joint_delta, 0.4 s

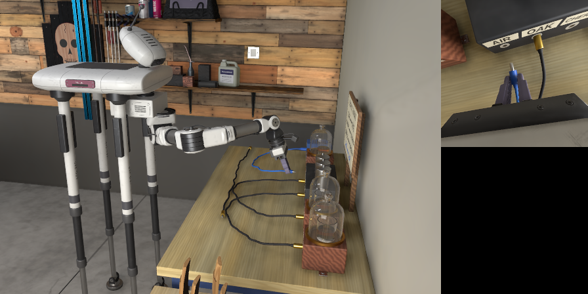R joints 56 100 -85 102 -96 77 50, 826 -37 58, 38 0 -92, -3 -100 -1, 14. Torso joints 544. Base. Camera 882 -1732 728, -19 93 -32, 98 21 1

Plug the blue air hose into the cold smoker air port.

R472489488452496487459486 B500500500
